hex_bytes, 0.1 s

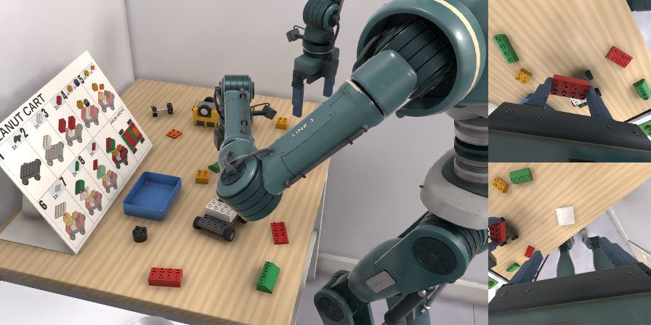R 163 626 1095, 0 100 0, 66 0 75, 110. L -15 738 968, -2 100 0, 32 0 -95, 63. Base. Camera 840, 0 59 81, 100 -1 0

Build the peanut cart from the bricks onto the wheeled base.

8008008008008008000008008008008008008008AA7AE88283C
